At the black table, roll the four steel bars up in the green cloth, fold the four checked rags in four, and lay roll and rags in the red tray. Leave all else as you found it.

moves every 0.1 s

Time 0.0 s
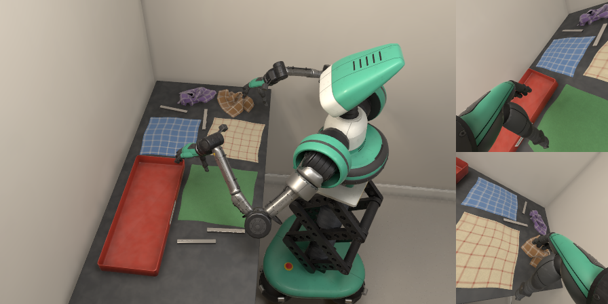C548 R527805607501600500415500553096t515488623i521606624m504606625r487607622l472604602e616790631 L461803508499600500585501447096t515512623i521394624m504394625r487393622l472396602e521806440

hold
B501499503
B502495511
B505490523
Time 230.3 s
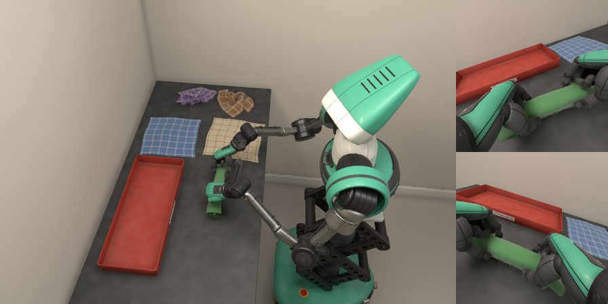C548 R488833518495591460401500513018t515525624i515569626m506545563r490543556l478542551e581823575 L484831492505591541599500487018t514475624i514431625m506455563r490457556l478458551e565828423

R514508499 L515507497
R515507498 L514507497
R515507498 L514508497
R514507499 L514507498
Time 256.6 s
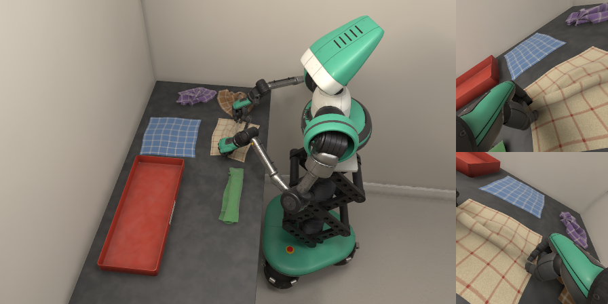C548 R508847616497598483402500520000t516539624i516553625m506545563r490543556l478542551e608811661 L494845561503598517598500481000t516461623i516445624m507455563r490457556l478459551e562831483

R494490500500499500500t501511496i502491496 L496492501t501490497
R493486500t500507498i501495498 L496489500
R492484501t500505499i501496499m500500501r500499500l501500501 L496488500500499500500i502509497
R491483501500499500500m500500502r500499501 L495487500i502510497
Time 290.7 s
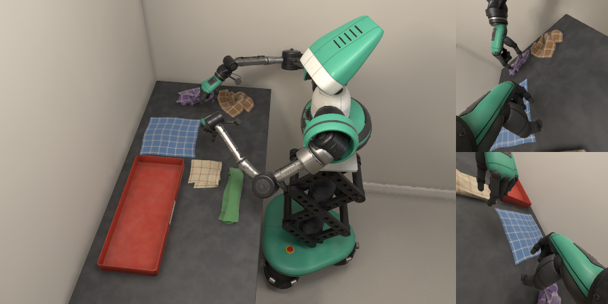C548 R469821625484599502416487447029t515516624i515577626m506543575r490540565l479539559e573791667 L477825569489599501511502401026t515482624i515426625m507456574r490460566l478461559e532810486

R476494535497519501500t500501500 L515500518501504504500t500499500
R477494534497518501500i500499500 L515500519501504504500i500501500
R480495530498517501500 L514501522500503503500
R484497524498515501500 L514503526500503503500
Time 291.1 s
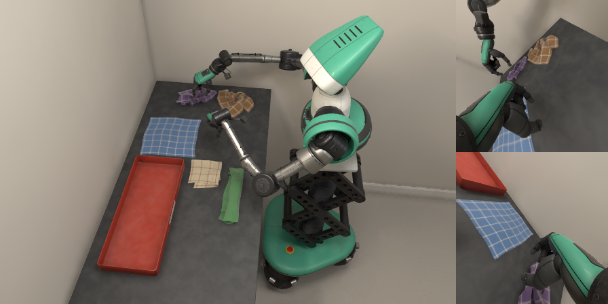C548 R460819638483599502406484471028t515517624i515576626m506543575r490540565l479539559e570791666 L483825577484599502506503400025t515481624i515426625m507456574r490460566l478461559e532812489

R488498518499512501500 L514504530500504504500t500495500i500504500
R492499513499510501500 L514505534500504504500t500499500i500501500e496496515
R495500508499508500500 L513506536500504504500t500497500i500504500e495494518
R497500506499507500500 L513507537500503504500t500501500i500501500e497496522
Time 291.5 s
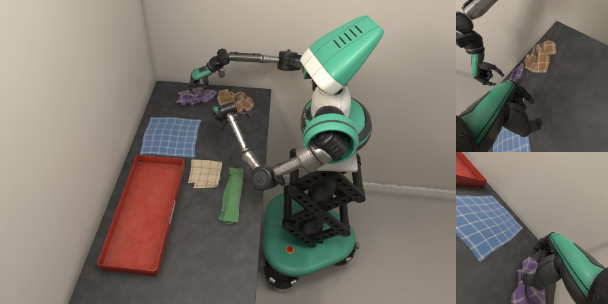C548 R456819644483599502402483485028t515517624i515576626m506543575r490540565l479539559e569791665 L488827590479598502501502400021t515479624i515428625m507456574r490460566l478461559e531810496

R497500505499507500500 L514508539500503503500i500499500
R498501506499507501500 L513507539500503504500t499500500i500499500
R497501506499507501500 L513506539500504504500t500499500
R498501506499507500500 L513507538500504504500t500500501
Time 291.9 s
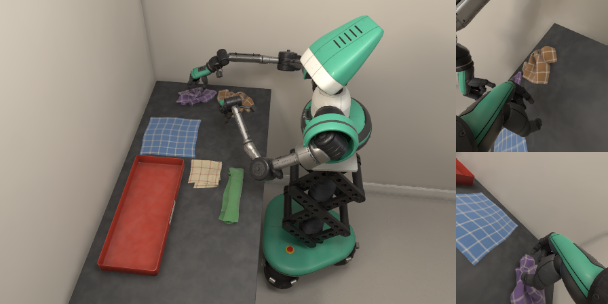C548 R455819646482598502402483495028t515517624i515576626m506543575r490540565l479539559e568792665 L493830605474597503496502400022t515479624i515428625m507456574r490460566l478461559e531810507

R497500505499507500500 L513507538500503504500t500496499i500505499e497489525
R497500505499507500500 L513507538500503504500t500499500i500501500e492482522
R497500505499507500500 L513506538500503504500e490477521
R498501505499506500500 L512507536500503504500t500501500i500499500e492477522
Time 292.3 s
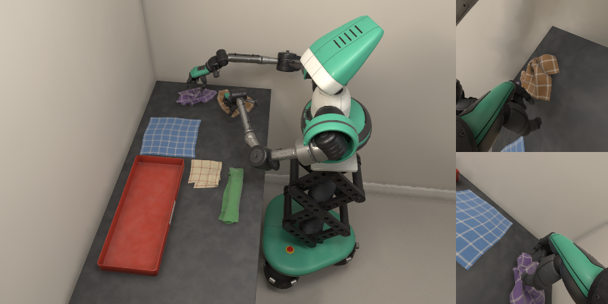C548 R454819649483599502402483505028t515517624i515576626m506543575r490540565l479539559e567792664 L498833621470595503491500400019t515477624i515429625m507456574r490460566l478461559e529803516

R498500504499505500500 L511506531500503503500e494478521
R498500504499505500500 L509504526501503502500e497482518
L506502518501502502500e498487513
R500500501500502500500 L503501511e499491508
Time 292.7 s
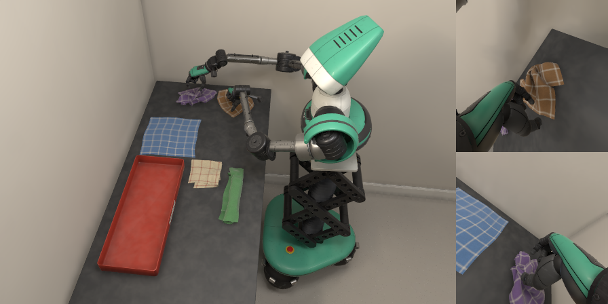C548 R453820650483599502402483511028t515517624i515576626m506543575r490540565l479539559e567792663 L502835632466594504488500401019t515477624i516430625m507456574r490460566l478461559e528796524

R500500500 L501501504e499495503
L501500502
hold
hold
hold
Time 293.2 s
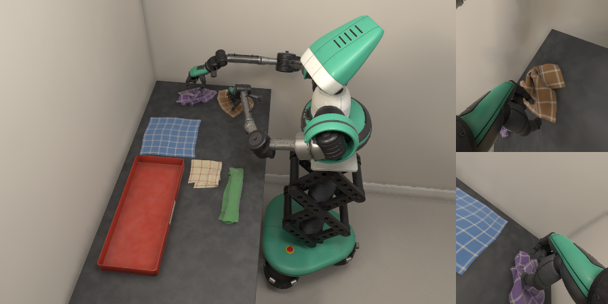C548 R453820650483599502402483512028t515517624i515576626m506543575r490540565l479539559e567792663 L502836633466594504488500401019t515477624i516430625m507456574r490460566l478461559e528794525

L500502499
L501504500e497497499
L501509500500499500500e497496499
L500512500e498497499
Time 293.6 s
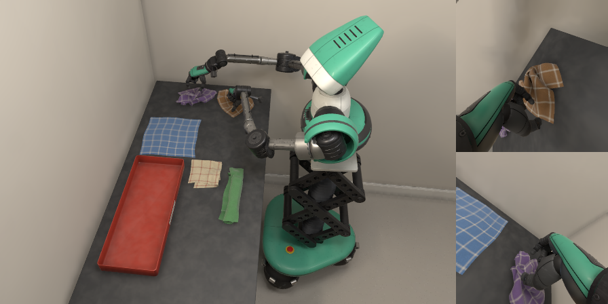C548 R453820650483599502402483512028t515517624i515576626m506543575r490540565l479539559e567792663 L502838633466594504488500401019t515477624i516430625m507456574r490460566l478461559e527794525

L501514500501499500500e500500499
L501514500501499500500e500500499
L502514500
L501513500500499500500e500500501
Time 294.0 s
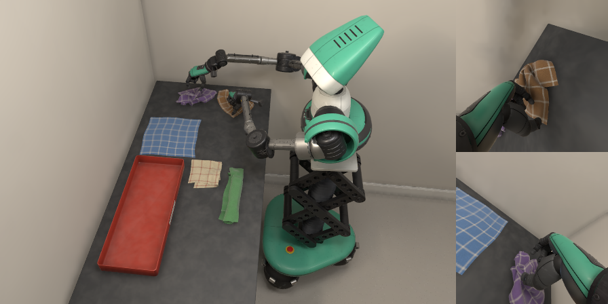C548 R453820650483599502402483512028t515517624i515576626m506543575r490540565l479539559e567792663 L502844633466594504489501401019t515477624i516430625m507456574r490460566l478461559e527794525

L501511501e500500501
L500507500501499500500
hold
Lt501497500i500502500
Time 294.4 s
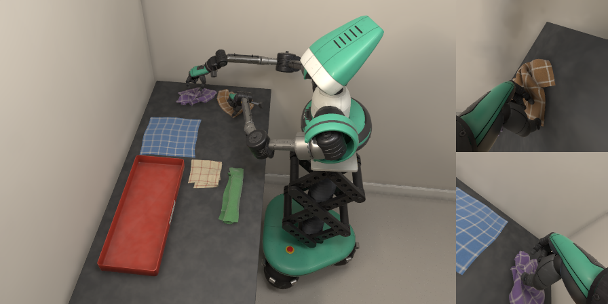C548 R453820650483599502402483512028t515517624i515576626m506543575r490540565l479539559e567792663 L503846634466594505491502400020t514477624i515430625m507456574r490460566l478461559e527794525

Lt502492499i501506499m500501498r500500498l501500499
Lt502487498i501511498m500500497r500500497l501500497
Lm500500497r500500497
Lt502493499m500500497r500500497l500500497
